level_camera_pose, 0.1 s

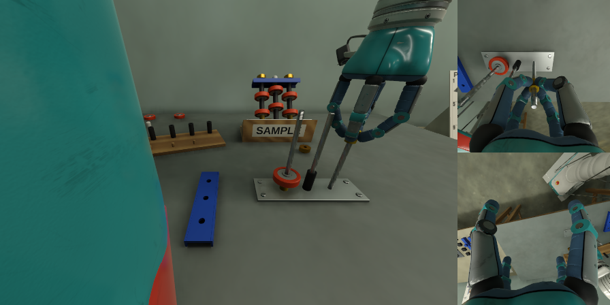R 412 -153 -51, 0 100 0, -53 0 85, 126, tips 0 -73 123, 72 0 123, 0 72 123, -72 0 123. L 196 92 223, -1 100 0, 71 1 70, 10, tips 0 12 122, 11 0 123, 0 -12 122, -12 0 122. Base. Head 58 30. Camera 215, 0 50 87, 100 0 0
R603462237500600500447500585126t500500500i500500500m500500500r500500500 L549523306499600500571501570010t500500500i500500500m500500500r500500500 B500500500 E500500

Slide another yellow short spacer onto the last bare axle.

L549529306500600500571501570000t500498499i497500499m500503499r503500499
